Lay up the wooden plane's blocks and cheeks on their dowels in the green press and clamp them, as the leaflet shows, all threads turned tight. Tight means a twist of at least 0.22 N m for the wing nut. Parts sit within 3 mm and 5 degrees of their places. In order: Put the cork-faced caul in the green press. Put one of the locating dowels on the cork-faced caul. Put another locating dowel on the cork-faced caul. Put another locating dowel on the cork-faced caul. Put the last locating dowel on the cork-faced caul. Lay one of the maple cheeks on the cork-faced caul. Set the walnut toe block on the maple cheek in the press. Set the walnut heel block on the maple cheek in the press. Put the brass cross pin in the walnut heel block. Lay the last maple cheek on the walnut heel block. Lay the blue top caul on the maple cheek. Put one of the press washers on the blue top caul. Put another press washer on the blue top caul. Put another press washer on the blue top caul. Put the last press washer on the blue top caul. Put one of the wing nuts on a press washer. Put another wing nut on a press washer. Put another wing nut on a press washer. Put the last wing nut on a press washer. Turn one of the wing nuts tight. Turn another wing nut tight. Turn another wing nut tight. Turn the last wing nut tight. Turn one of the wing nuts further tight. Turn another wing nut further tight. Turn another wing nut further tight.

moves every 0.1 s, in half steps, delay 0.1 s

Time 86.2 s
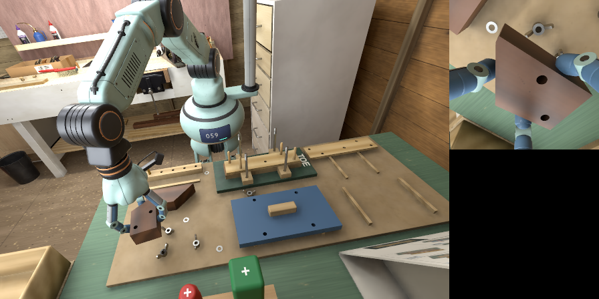C537 R441598326500600499542499409058t500467645i536520646m468518646e458503406

R588470551503464500500
R589470550502464499500i480493495
R588470551502462499500t500505499m519498495
R588470551502462499500
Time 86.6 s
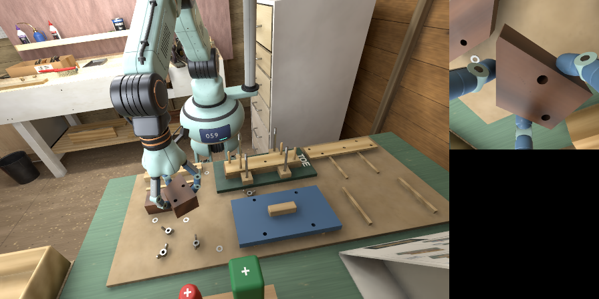C537 R460592338500600499566500425058t500467645i536521646m468518646e467491416

R588470551502464499500
R589468550500464500500
R586470549500464500500
R588470551502462499500t500504499i479494495
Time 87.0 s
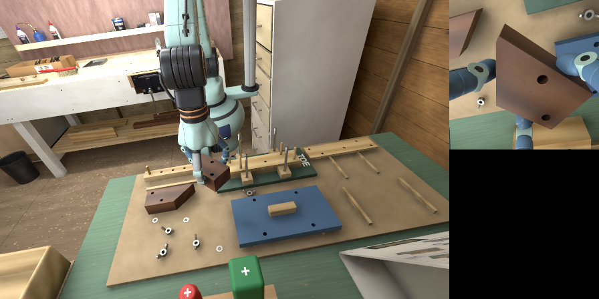C537 R479586349499600499584500446058t500467645i537521647m468519646e474483426

R591470551502462499500m519498495
R589470550502464499500
R588472551502464499500
R588470551502464499500
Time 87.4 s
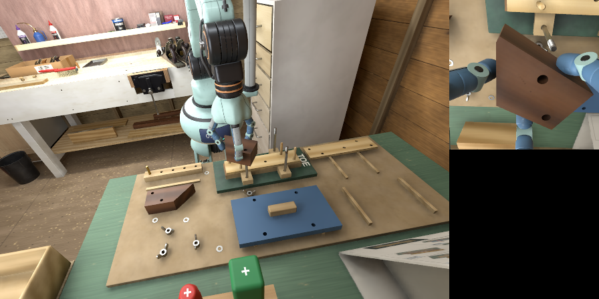C537 R499580360499600499596500472059t500467645i537521647m468519646e479477436

R588470548502464499500
R589470550502462499500i479495494
R591470551502462499500
R588474551502464499500
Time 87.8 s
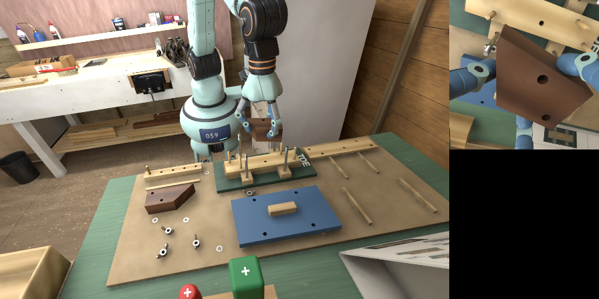C537 R518573371499600499600501499059t500467645i537521646m468519646e483475443

R582482547502466499500t500503499m519497495
R565516535502474499500i478495495
R543554522502482499500
R520576510m518498495
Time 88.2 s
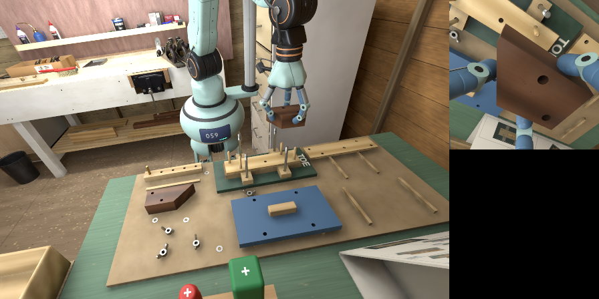C537 R531574379499600500598501518059t500467645i536521646m468519646e487474444

R505580504
R498568501
R498550501499500498500
R500526500m518497495
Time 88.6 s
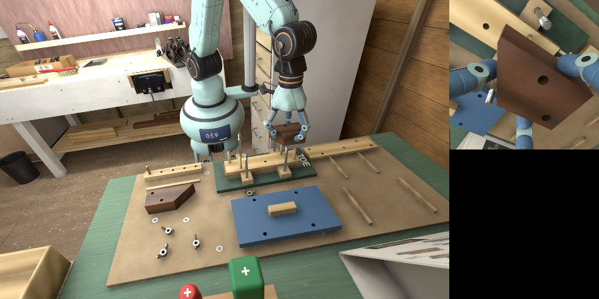C537 R533591380500600500598500521059t500467645i536522646m468519646e492479438

Ri478495494
hold
hold
R496500498502500499500
R492504496502500496500
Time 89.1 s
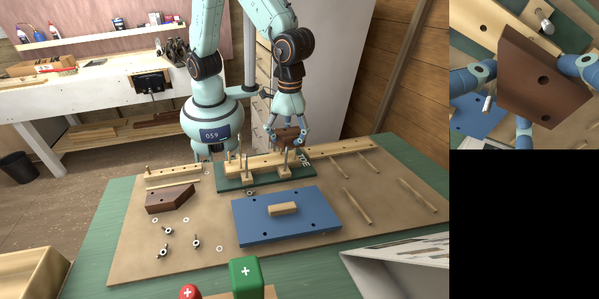C537 R533592380500600500598500521059t500467645i536522646m468519646e492479437

R490504497
R492504499500502497500
R496506498
R499510498
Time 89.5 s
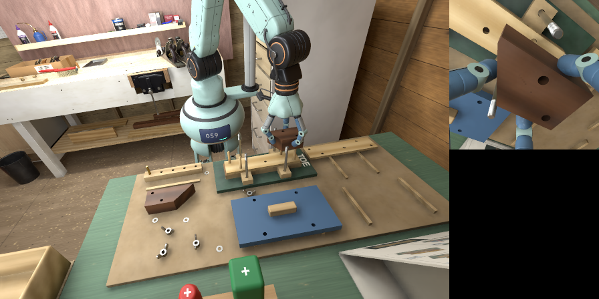C537 R531593379503600500598497520059t500467645i536522646m468519646e491479437

R500510500
R498508501
R498506501
R500502500
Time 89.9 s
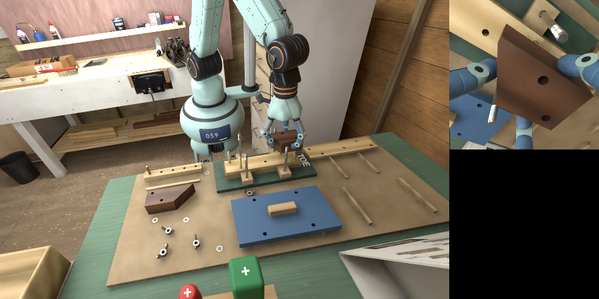C537 R531595379503600501598497520059t500467645i536522646m468519646e491480436

hold
hold
R500516500
R500532500500498500500
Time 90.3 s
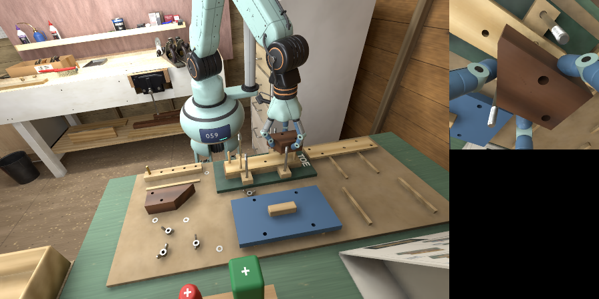C537 R531596379503600501598497520059t500467645i536522646m468519646e492480436

R502540499
R502536499t501502500
R500528500t501502500
R500518500
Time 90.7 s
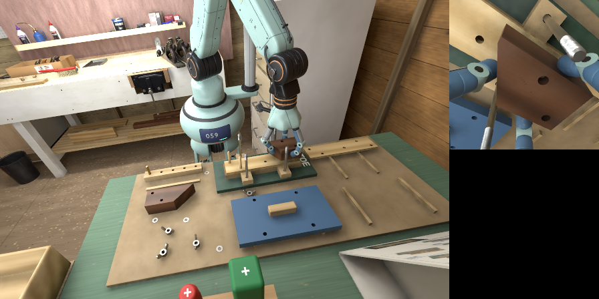C537 R531603379502600501598498521059t500467645i536522646m468519646e494483432

R500510500t501502499
Rt501502499
Rt501502499
hold
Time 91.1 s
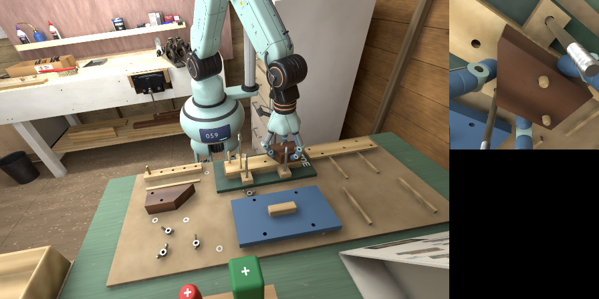C537 R531606379502600501598497521059t500467645i536522646m468519646e495484431

Ri484495497m513496497
Rt500501500i494499499m505499499
Rt500499500i501501500m499501500
Rt500497500i503502500m498502500
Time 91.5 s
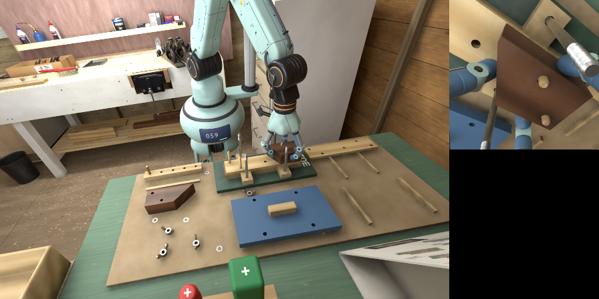C537 R531606379502600501598497521060t500466646i537522646m467518646e495484431

Rt500495500i504502500m496503500
Rt500487501i509505500m491506500
Ri507503500
Ri501500500m495503500
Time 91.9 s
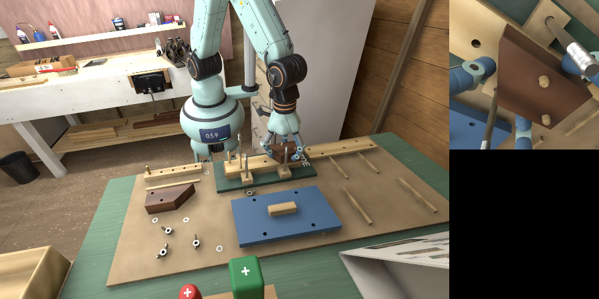C537 R531606379503600501598497521075t500457646i543526647m461522646e495484431

Rt500497500
hold
Rt500499500
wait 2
R500478500
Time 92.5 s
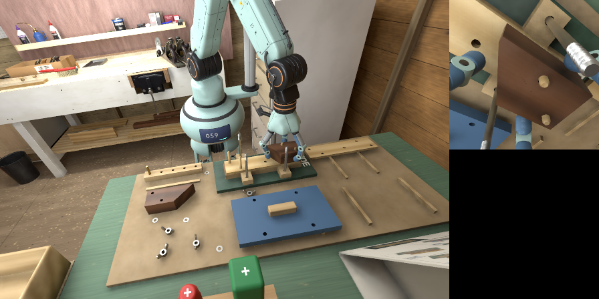C537 R531606379503600501598497521081t500452646i542525647m458524646e495484431

R500454500
R498436501
R496426498t500495500i504502500m496503500
R481424492500508500500
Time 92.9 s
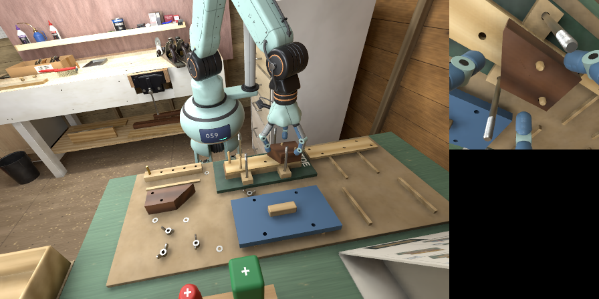C537 R531595379503600500598497521081t500452646i542525647m458524646e491479437

R460434488501520502500
R433468479501532502500t500498500
R412506472501540502500
R401524468500544500500
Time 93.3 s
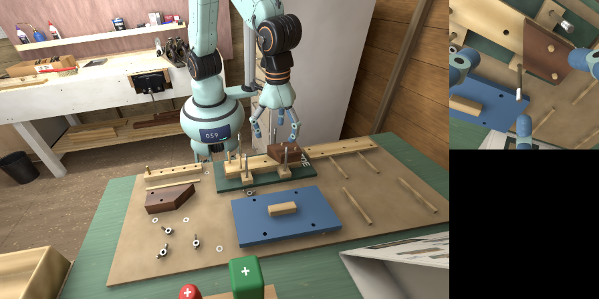C537 R520585376502600500600498503090t500447646i546527647m454527646e484476440

R401526468498544501500
R403524469500542503500
R403526469500544503500
R404526468500544503500
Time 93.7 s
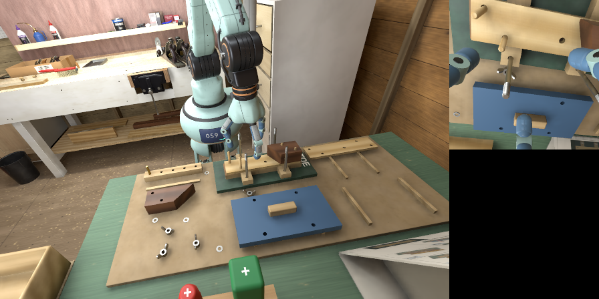C537 R499590368502600500596498471090t500447646i546527647m454527646e479477436

R404526468501544502500
R401524468501544502500
R401526468500544503500
R403526469500542503500
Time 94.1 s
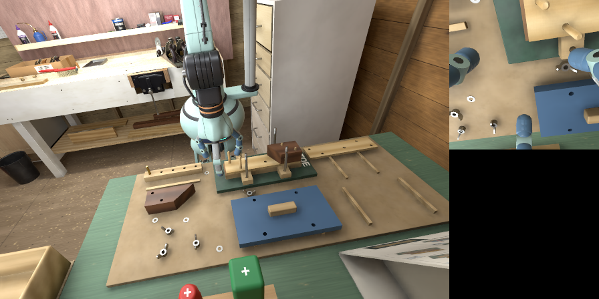C537 R480595362502600500583498444090t500447646i546527647m454527646e474480431

R404526468500544503500
R404524468500544503500
R405524470500542503500
R409524472498540501500
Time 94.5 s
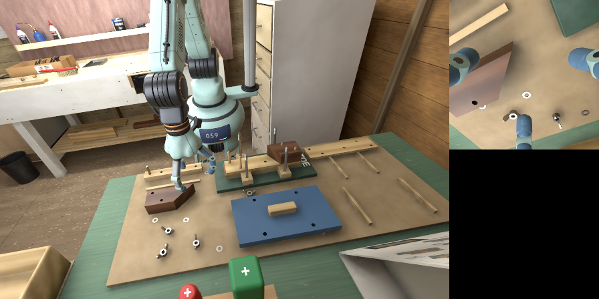C537 R456601354501600500557500418090t500447646i546527647m454527646e464486421

R415524472498538501500
R437524478500528503500
R459524486500518503500
R484514495498510501500
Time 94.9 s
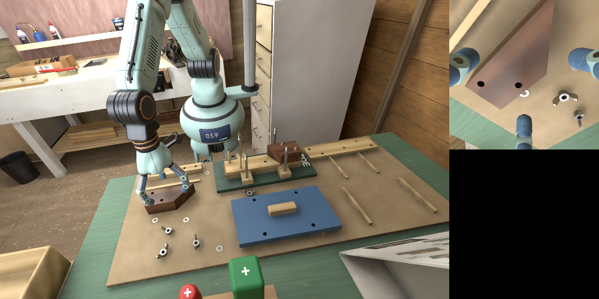C537 R440607349500600500535500406090t500447646i546527647m454527646e458492416

R497504500
R500500500500500500500
R500500500
hold
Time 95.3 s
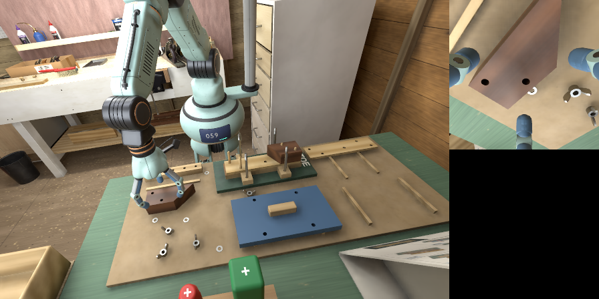C537 R439608349500600500532500405090t500447646i546527647m454527646e457493415

R500502500
R501510502
R501520502
R500524500
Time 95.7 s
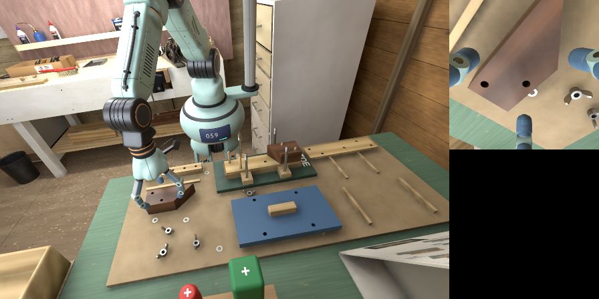C537 R439610349500600500533500405090t500447646i546527647m454527646e457493415

R500524500
R500524500
R500522500
R500514500
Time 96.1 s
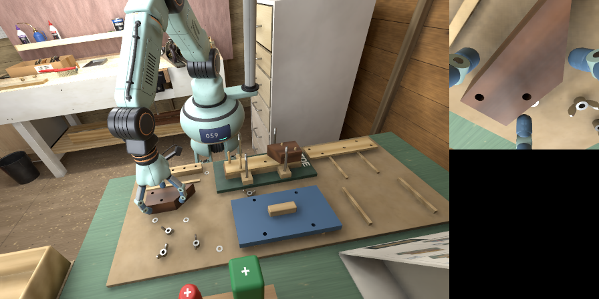C537 R439615349500600500533500405090t500447646i546527647m454527646e457495413

hold
hold
Rt500505500i496497500m505497500
hold
Rt500505500i496497500
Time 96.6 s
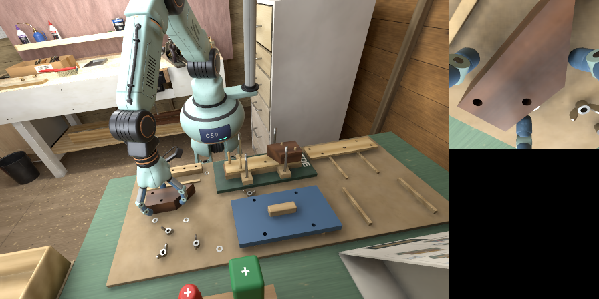C537 R439616349500600500533500405086t500449647i544526647m456526646e457496412

Rt500505500i496498500m504497500
Rt500505500i496498500m504497500
Rt500505500i496498500m504498500
Rt500505500i500501500m504498500
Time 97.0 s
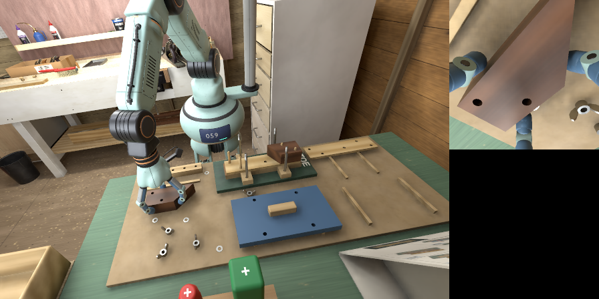C537 R439616349500600500533500405076t500454647i541524647m460523646e457496412

Rt500501500i501500500m504498500
Rt500499500m504498500
Rt500504499i495496499
Rt500510498i488493498m509494498
Rt500516497i482490496m514490496
Ri483489497m514490496
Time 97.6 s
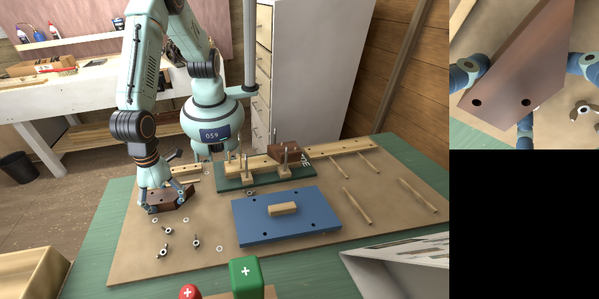C537 R439616349500600500533500405067t500457646i536523646m468521646e457496412

Rt500515497i487489497m510490497
Ri490488497
Ri491487497m507490497
Ri492486497m506489497
R500496500
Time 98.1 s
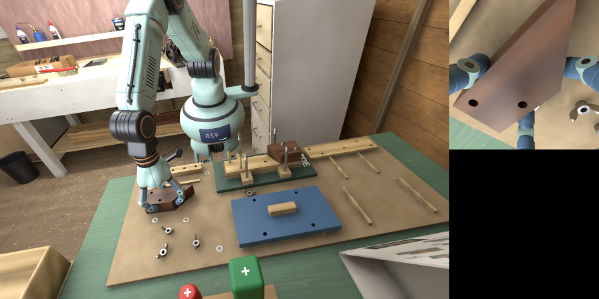C537 R439616349500600500533500405064t500457646i535523646m470520645e457496412

R500482500
R503464500
R511444504t500515497i492487497m505489498
R524434512
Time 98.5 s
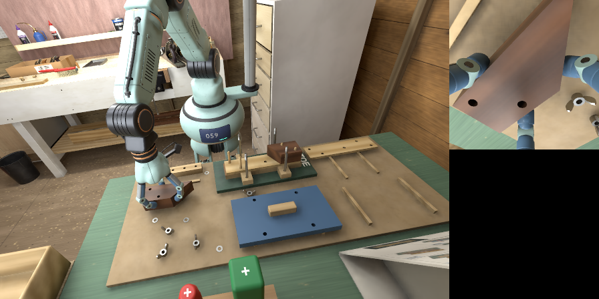C537 R440609349500600499532499405064t500456647i535522646m470520645e458492415

R553442522
R581456533i493487498m504489498
R593462539
R592464540
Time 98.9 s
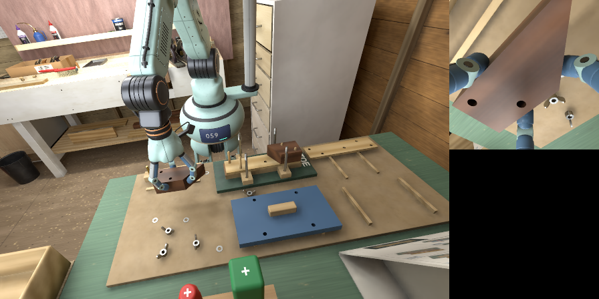C537 R453599354500600499532499405064t500456647i535521646m470519645e463486422

R593464542i494487497m503489498
R595462540
R596462539
R593464539i495487498m502489498
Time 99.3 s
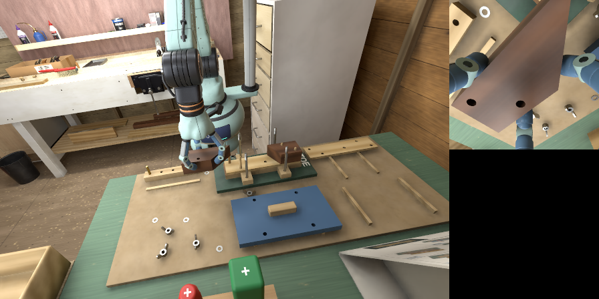C537 R473591363500600499532499405064t500455647i535520646m469518645e471478433

R591464538
R588470538
R575492531
R554516521
